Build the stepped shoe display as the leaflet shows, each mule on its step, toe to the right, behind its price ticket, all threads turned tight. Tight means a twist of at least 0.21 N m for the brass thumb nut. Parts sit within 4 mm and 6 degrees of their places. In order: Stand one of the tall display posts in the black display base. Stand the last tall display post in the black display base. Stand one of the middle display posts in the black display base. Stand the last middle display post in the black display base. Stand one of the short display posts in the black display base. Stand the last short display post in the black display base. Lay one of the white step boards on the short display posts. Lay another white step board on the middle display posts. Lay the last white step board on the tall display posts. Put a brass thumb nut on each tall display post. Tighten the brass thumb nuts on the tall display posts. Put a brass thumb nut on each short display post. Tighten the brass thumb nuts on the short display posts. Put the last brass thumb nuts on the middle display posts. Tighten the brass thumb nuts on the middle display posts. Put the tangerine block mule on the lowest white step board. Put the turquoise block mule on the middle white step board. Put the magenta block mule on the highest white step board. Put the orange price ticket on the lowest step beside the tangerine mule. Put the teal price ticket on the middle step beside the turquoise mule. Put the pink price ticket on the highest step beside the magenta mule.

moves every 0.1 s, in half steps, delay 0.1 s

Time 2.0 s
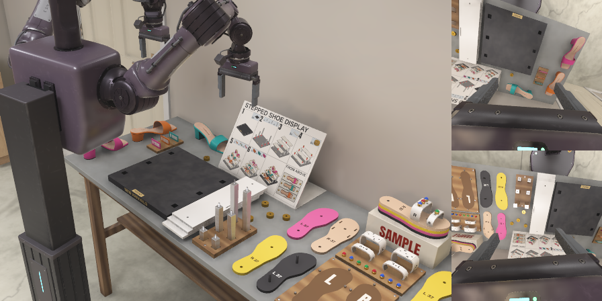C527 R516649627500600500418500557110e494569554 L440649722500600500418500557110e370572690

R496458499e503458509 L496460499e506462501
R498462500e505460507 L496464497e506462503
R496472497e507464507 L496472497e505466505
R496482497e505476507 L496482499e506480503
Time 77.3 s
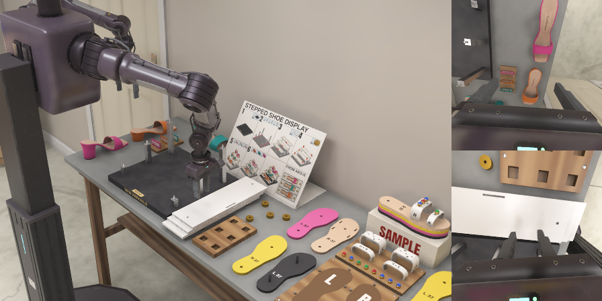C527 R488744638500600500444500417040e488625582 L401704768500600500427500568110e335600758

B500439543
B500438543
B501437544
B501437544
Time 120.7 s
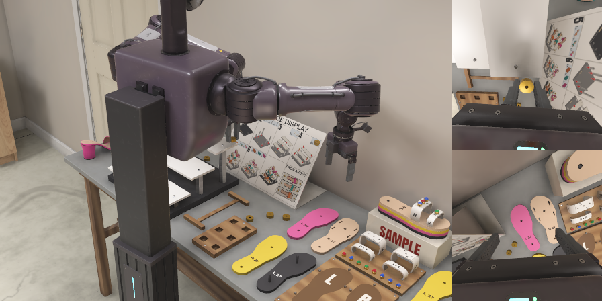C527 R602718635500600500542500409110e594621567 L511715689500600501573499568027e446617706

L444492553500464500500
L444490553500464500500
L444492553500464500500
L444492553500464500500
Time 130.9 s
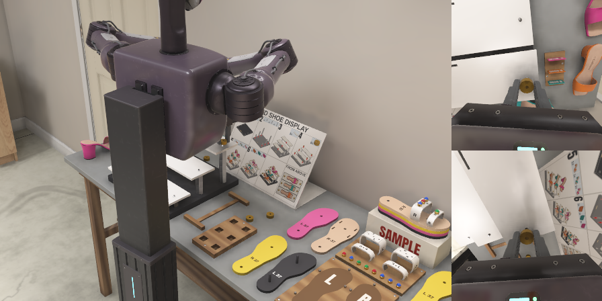C527 R503718688500600500588500547025e547617635 L447718746501600500447500585027e395621701

R500510502 L495508493
R503508496 L501508494
R503504494 L503504496
hold
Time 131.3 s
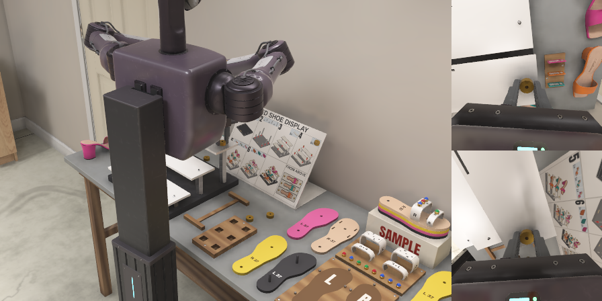C527 R503720689500600500588500547025e545618636 L446720745501600500447500585027e394622700

R500504498
hold
R501504496
hold
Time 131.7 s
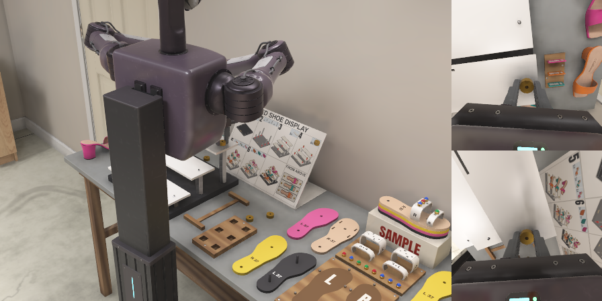C527 R503720689500600500588500547025e544618636 L446720745501600500447500585027e394622700

hold
L501500496
L501494496
hold
L501498496
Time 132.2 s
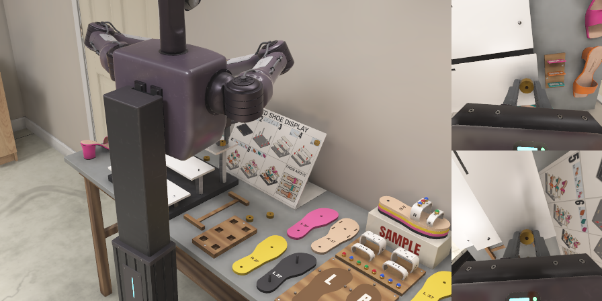C527 R503720689500600500588500547025e544618636 L447719745501600500447500585027e395622700

L501504496
L501504496
L500502498
hold
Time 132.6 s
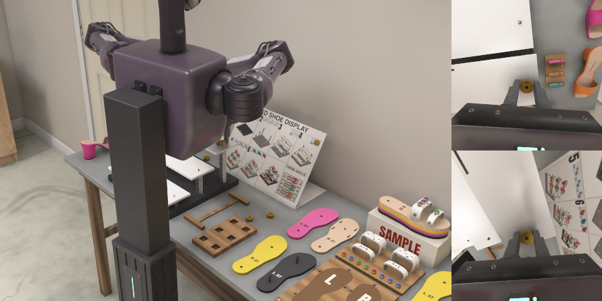C527 R503720689500600500588500547025e544618636 L447720745500600500447500585027e395622700

hold
R503498496
R503492494
R501494496
R501502496
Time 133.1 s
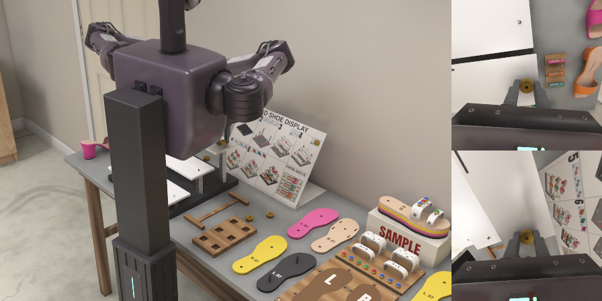C527 R503719689500600500588500547025e545618636 L447720745500600500447500585027e395622700

R501506496
R501504496
R500502498
hold
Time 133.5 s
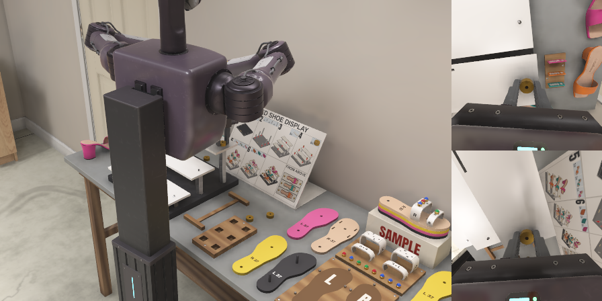C527 R503720689500600500588500547025e545619636 L447720745500600500447500585027e395622700

hold
R501500496500540500500 L501502496500546500500e511492504
R501500496500582500500 L501502496500590500500
R500500498500596500500 L499500496500606500500
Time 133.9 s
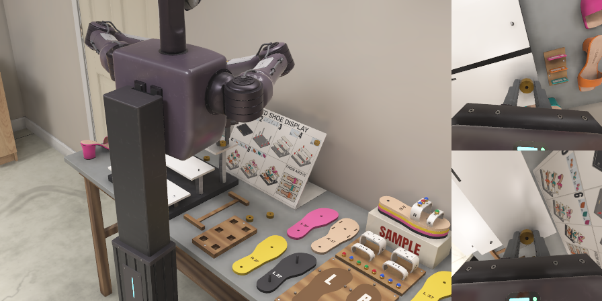C527 R503720689500600500596500527025e545620636 L447720745500600500468500595027e395621700

R500500498500596500500 L499500496500608500500
R499500496502598500500e500512502 L499500496500608500500e515486505
R499500496502598500500e500506500 L499500496500608502500
R498500498502596502500e500506502 L499500496500608502500
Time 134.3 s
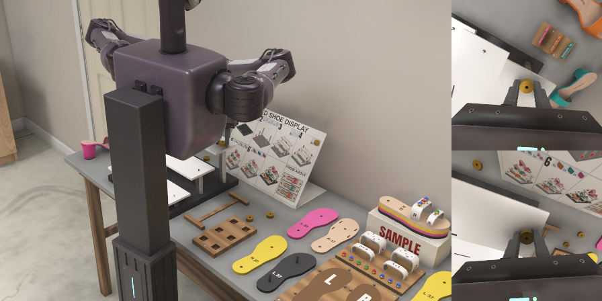C527 R503720688501600500589499455025e546624635 L447720745500600500547500588027e396619701

R498500498502596502500e498506502 L499500496500606502500e509506504
R498500498502598500500e495500503 L499500496500608500500
R498498498502598500500e498500502 L499500496500606500500
R498498500502598500500e497504504 L499500496500606502500e507504505
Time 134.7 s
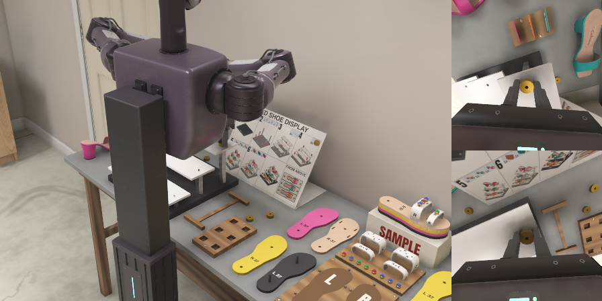C527 R503720688500600499536499407025e547625635 L447720745500600500597500526027e396618701

R500498500502598502500e500504502 L499500496500608502500
R500498500502596502500e500504502 L499500496500608500500
R498498500502596500500e495498503 L501500496502606500500e508504503
R498498498502598500500e497504504 L500500498502606500500
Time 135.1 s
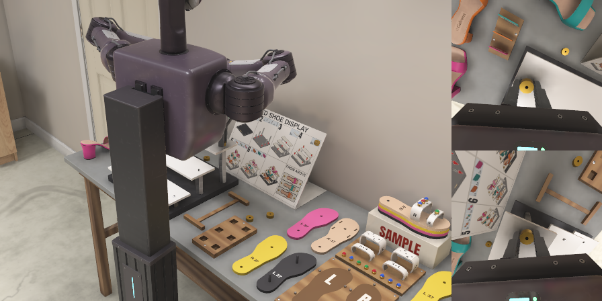C527 R503720688500600499464499407025e547625635 L447720745500600500585500448027e396618701

R498498500502598500500e496506501 L498500498500608500500e504504501
R500498500502598500500e495498505 L500500498500608500500
R500498498502596500500e498498502 L501500496500606500500
R500498498502596500500e496502501 L501500496502606500500e504504501
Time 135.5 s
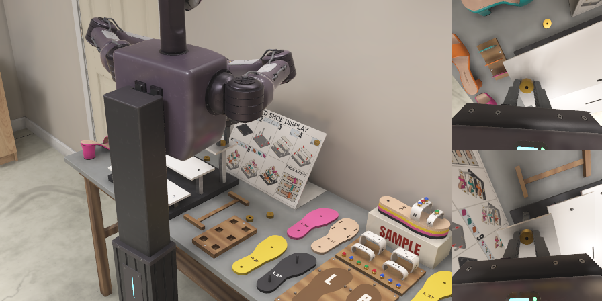C527 R503720689500600500410500456025e547625635 L447720745500600500521500402027e396618701

R500498498502598500500e497510504 L499500496502606500500
R498498498502598500500 L498500498500608500500
R500498498502590500500 L498500498500600500500
R500498498502556502500 L498500498500562502500
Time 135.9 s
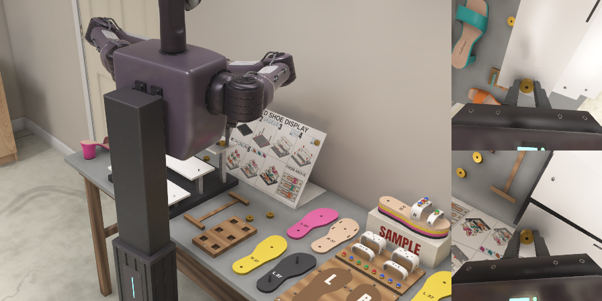C527 R503720689501600500404501528025e547627635 L447720745501600500444501417027e396618701

R500498498502520502500
hold
L498498498500500500500
hold
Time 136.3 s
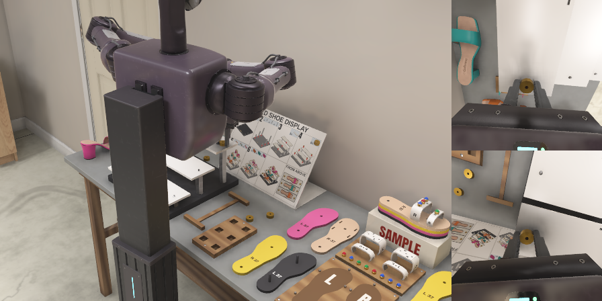C527 R503720689501600500410500543025e548629635 L447720745500600500429500429027e396617701

hold
R498498498500500502510 L499500496500498500510
L499500496502498500508
hold
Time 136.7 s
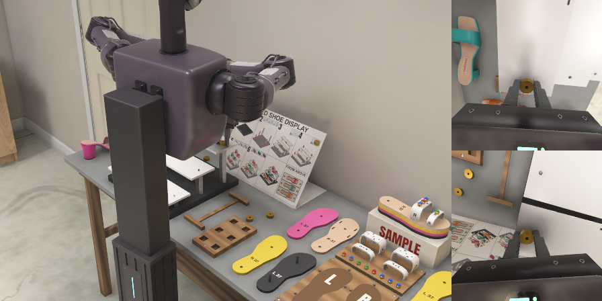C527 R503720689501600499410501543025e547629635 L447720745501600500430501429027e396617701

R499498496502500500500 L498500498500500500500
L500498498
hold
R503500496500494502500 L503496496500492500500
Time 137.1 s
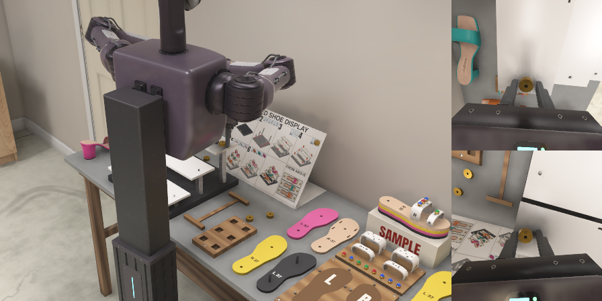C527 R503720689501600500410500543035e548629635 L446721745501600500430501429035e396617701

R503500496500456502500e493484505 L501496496500454500500
R501498496500418500500 L501498496500414500500
R499498496502400500500 L498498498500396500500
R499498496500396500500 L498498498500392500500
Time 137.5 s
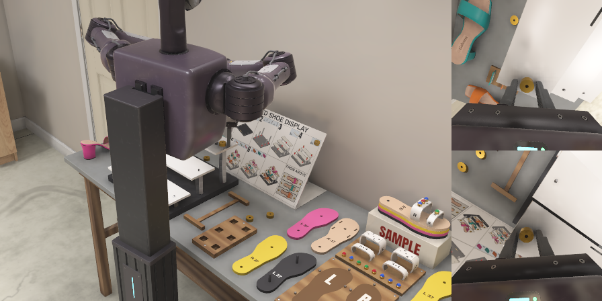C527 R503720689500600500400500503035e547626635 L447721745500600500467500406035e396618701

R501498496500396500500e484466507 L501498496500392500500
R501498496500398500500 L501498496500392500500
R503498496500398500500 L501498496500392500500
R501500496500396500500 L501498496500392500500
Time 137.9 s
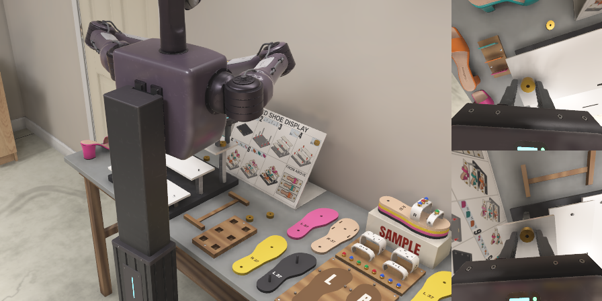C527 R503720689500600500428500431035e545619636 L446721745500600500547500412035e395621700

R501498496502396500500 L501496496500392500500
R501498496502398500500e489488502 L501496496500392500500
R501498496500396500500e491500503 L499498496500390500500e508504503
R501498496500396500500e493506503 L500498498500390500500
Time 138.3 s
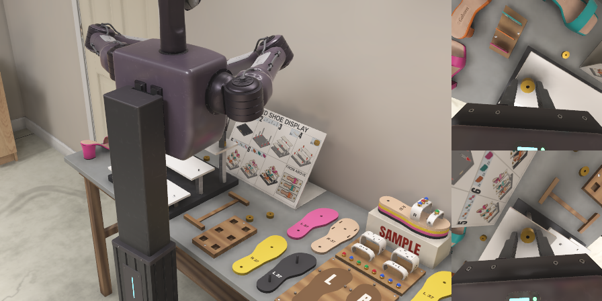C527 R503720689500600500498500400035e543614636 L446721745500600500597500474035e395623700

R501498496500398500500e498506502 L502498498500392500500
R501500496500396500500e493504503 L501498496500392500500
R501498496500396500500e493502503 L499498496500392500500
R499498496500396500500e498504502 L499498496500392500500
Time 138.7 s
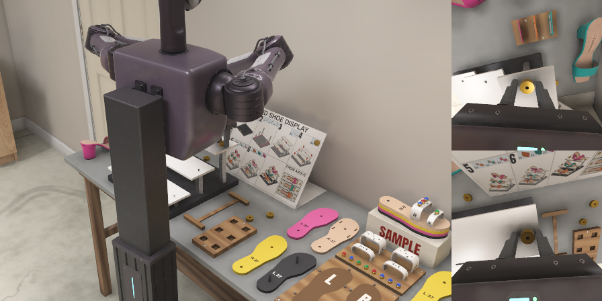C527 R503720689500600499570500429035e543615636 L447720745500600500584500554035e394624700

R499500496500398500500e498506502 L499498496500392500500
R501500496500396500500e498506502 L501498496500392500500
R501498496500396500500e498504502 L503498496500392500500
R502498498500396500500e496496501 L502498498500392500500
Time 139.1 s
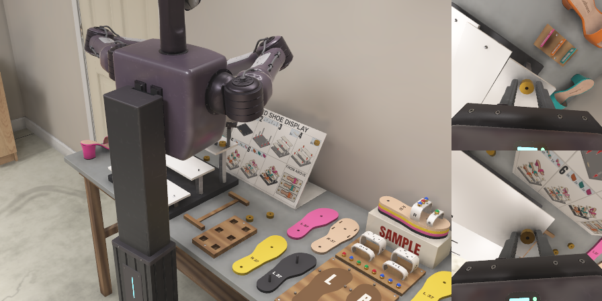C527 R503720688500600499600500499035e543615636 L446721745500600500518500598035e394626700

R502498498500398500500e491496503 L501498496500392500500
R501498496500398500500e496498501 L501496496500392500500
R499498496500396500500e498506502 L499498496500392500500
R499498496500396500500e498506502 L500498498500392500500
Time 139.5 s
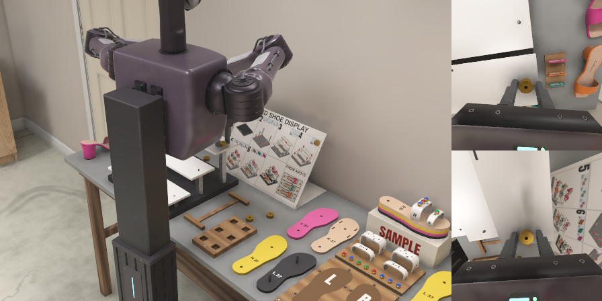C527 R503720688501600500571500570035e543614636 L447720745500600500440500580035e393627699

R501500496500396502500e496500501 L501498496500392500500
R503500496500396500500e496500501 L501498496500392498500
R501498496500398500500e498506502 L501498496500392498500
R499498496500404500500 L500498498500398500500
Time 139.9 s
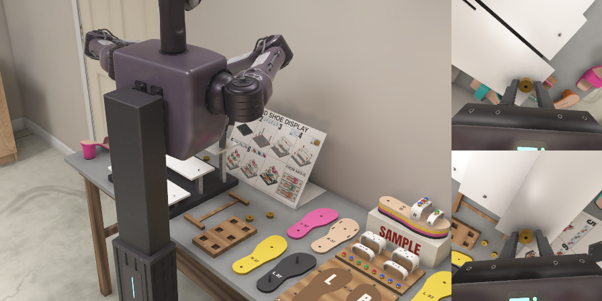C527 R503721688501600500500500600035e543614636 L447721745501600500400501510035e393629699

R500498498500440500500 L500496498500436500500
hold
R501498496500498500500
R501498496500500500479 L501498496500500500480
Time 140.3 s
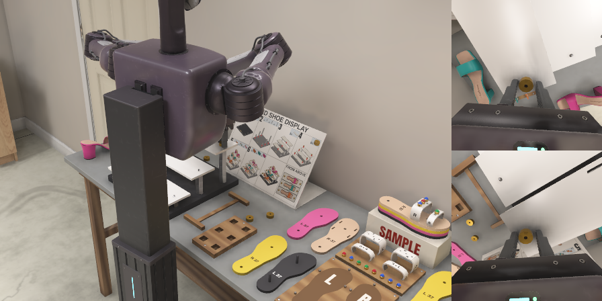C527 R503720688500600500464500593035e542613636 L446720745500600500404501472035e393629699

hold
hold
hold
hold
hold
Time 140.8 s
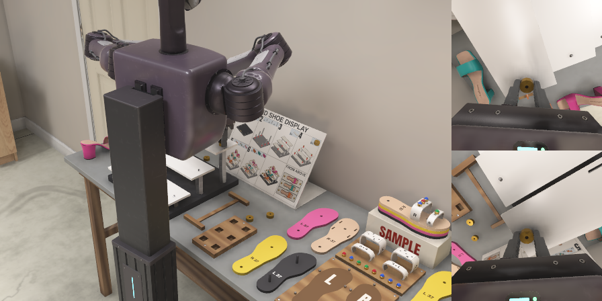C527 R503720688500600500464500593025e542613636 L447721745500600500404501471025e393629699

R501498496500508500500 L499498496500508500500
R501498496502544500500 L501498496500546500500
R501500496502582500500 L501498496500586500500
R501500496500598500500 L501498496500604500500
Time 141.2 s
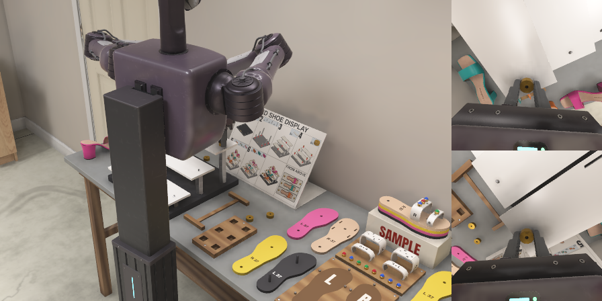C527 R503720688501600500478500598025e543614636 L447721745501600500401501486025e393629699

R500498498500600500500 L499498496500608500500e509494506
R501498496500602500500 L499498496500608500500
R501500496500602500500 L499498496500610500500
R499500496502602500500 L499498496502610502500
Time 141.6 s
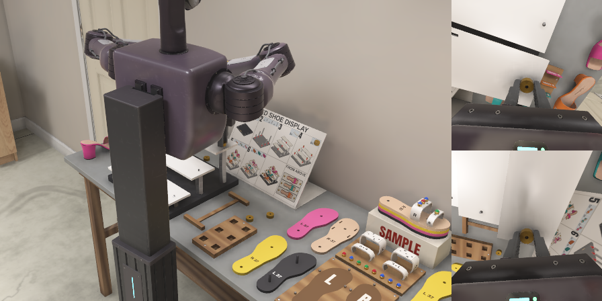C527 R503720688501600499551500586025e546621636 L447721745501600500421501562025e393628699

R499498496502602500500e502520498 L501498496502608502500e511490506
R501498496500602500500e496508501 L500498498500608502500
R498498498500602500500e494506501 L498498498500608500500
R498500498502602500500e496498501 L498498498500608500500
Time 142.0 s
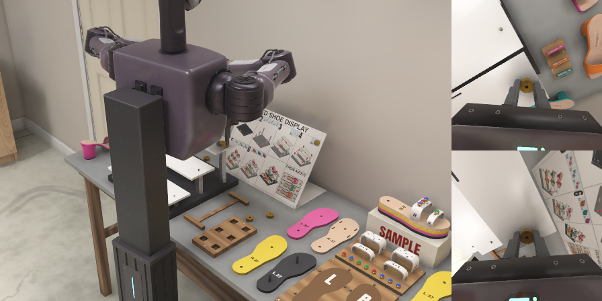C527 R503720688500600499597500525025e547625635 L447721745500600499493501600025e394626700

R499500496502602500500e498500502 L499498496502608500500
R501498496502602500500e497500504 L499498496502608500500
R500498498500602502500e495500503 L498498498502608502500
R500498498500602502500e498504500 L500498498502608502500
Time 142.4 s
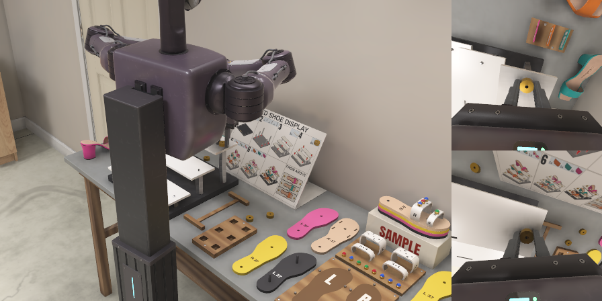C527 R503720688501600500586499450025e547625635 L446721745501600499568500573025e394625700

R498500498502602500500e498506502 L500498498500608500500
R498500498502602500500e498504502 L499498496500610500500
R498500498502602500500e498502500 L499498496502610500500
R498498498502602500500e498500500 L499498496502608500500
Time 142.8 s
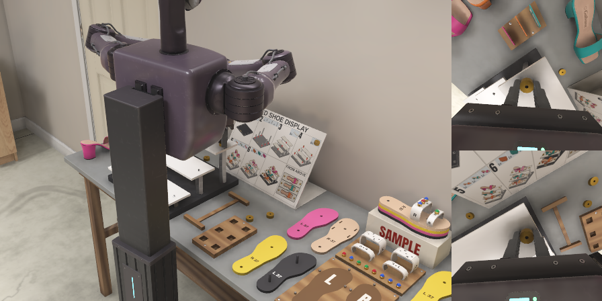C527 R503720688500600499527499404025e547625635 L447721745500600499600500499025e395623700

R500498498502602500500e498502502 L500498498500608502500
R500498498502602500500e498502502 L500498498500608502500
R500500498502602500500e498506502 L498498498500608500500
R500498498502602500500e498502502 L499498496502610500500
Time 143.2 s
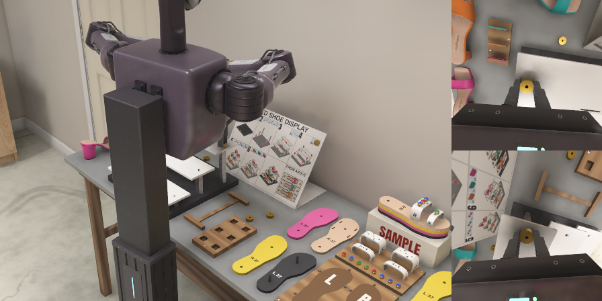C527 R503721688500600500451500413025e547625635 L447721745500600500568500426025e395621701

R500498498502604500500e498498500 L499498496502610500500
R500498498502602500500e498502502 L500498498502608502500
R501500496502602500500e497500504 L500498498502608502500
R500500498502602500500 L500498498500608500500
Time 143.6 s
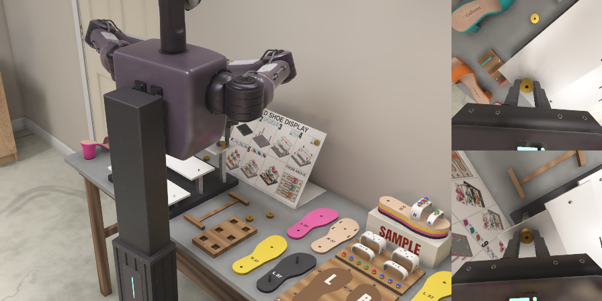C527 R503721688500600500404500472025e547625635 L447721745500600500491500400025e395619701

R500500498500596500500 L498498498500600500500
R500500498500560500500e498516498 L498498498502562500500
L501498496502522500500
hold
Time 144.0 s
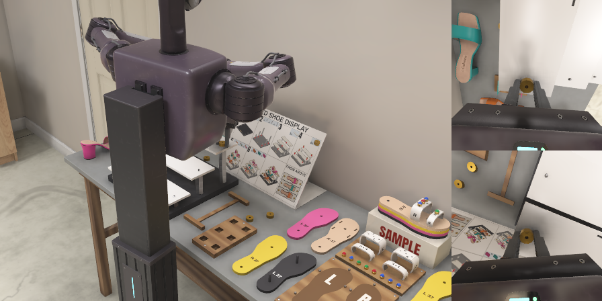C527 R503721689500600500406500535025e547628635 L446721745501600500431501428025e396618701

hold
R501498496
hold
R501498496502500500510 L498498498500500500510
hold
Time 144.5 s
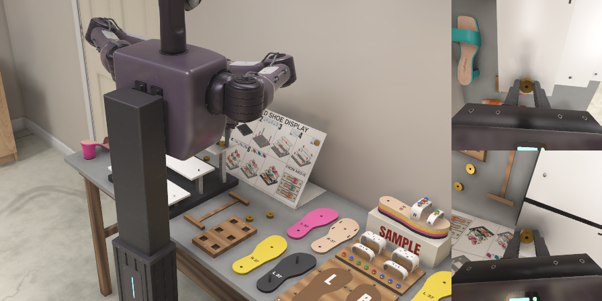C527 R503721688500600500407500536025e548628635 L447721745500600500430501429025e396618701

hold
hold
hold
hold
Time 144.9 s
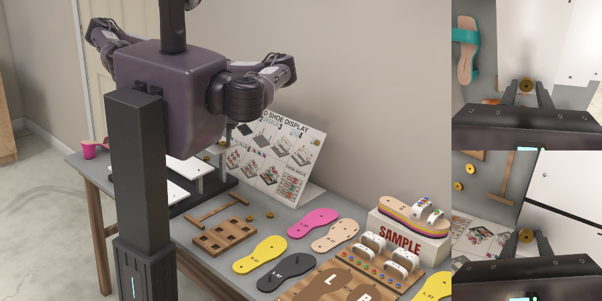C527 R503721688500600500407500536035e548628635 L446721745501600500430501429035e396618701

R501500496500476500500 L501498496500474500500
R501500496500430500500 L501498496500430500500
R500498498500400500500e486472510 L501498496500400500500
R499498496500392500500 L500496498500392500500
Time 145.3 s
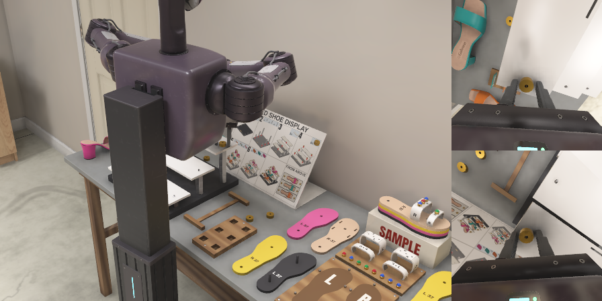C527 R503721688500600500400500502035e548626635 L446721745500600500458500409035e395619700

R499498496500390500500e481466507 L500496498500390500500
R501498496500390500500 L501498496500390500500
R503498496500390500500 L501498496500390500500
R501498496500390500500 L501498496500390500500e506506503
